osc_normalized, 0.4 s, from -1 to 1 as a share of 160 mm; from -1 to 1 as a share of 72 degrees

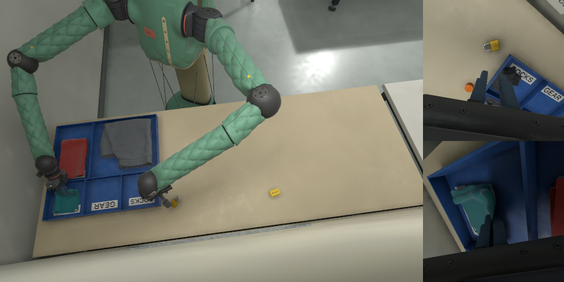R 1029 -244 27, 51 27 -82, -73 -38 -57, 3. L 854 311 223, 0 0 -100, 74 -67 0, 22. Base. Camera 917 597 1237, -34 -15 -93, -35 94 -2

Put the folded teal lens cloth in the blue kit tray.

[-0.015, -0.010, -0.002, 0.003, -0.007, 0.001, 0.61, 0.001, 0.002, -0.002, 0.000, 0.000, 0.000, 0.60, 0.000, 0.000, 0.000]
